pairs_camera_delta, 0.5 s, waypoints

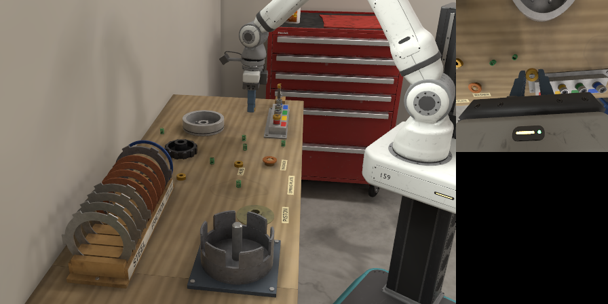R 72 -141 1581, -1 90 44, 14 -43 89, 24. Base. Camera 666, 0 -90 -44

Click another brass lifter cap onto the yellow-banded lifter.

position x=+86 y=-29 z=+60 rotation rx=+0.2 ry=+0.1 rz=-0.2 grip=-24
